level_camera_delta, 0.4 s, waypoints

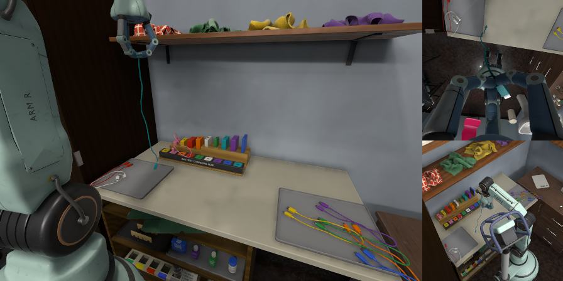R -212 -1 590, -1 100 -1, 74 0 -67, 3, tips 0 -2 132, 13 7 132, -11 5 131. Base. Camera 551, 0 40 92, 100 0 0

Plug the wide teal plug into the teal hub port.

R502502500501500500497t500503498i494498497m503499498 B500500500
